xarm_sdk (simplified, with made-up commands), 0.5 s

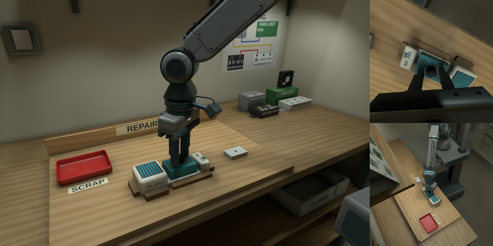R 434 435 79, 1 1 -100, -57 82 0, 34. Base. Camera -19 617 387, 84 -36 -41, -40 -92 0
arm.set_servo_cartesian([434.2, 434.9, 78.9, 179.8, 0.8, -145.0])
arm.set_gripper_position(262)
base.move(0.0, 0.0, 0.0)

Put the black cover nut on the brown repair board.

arm.set_servo_cartesian([434.1, 434.7, 78.8, 179.3, 0.1, -212.4])
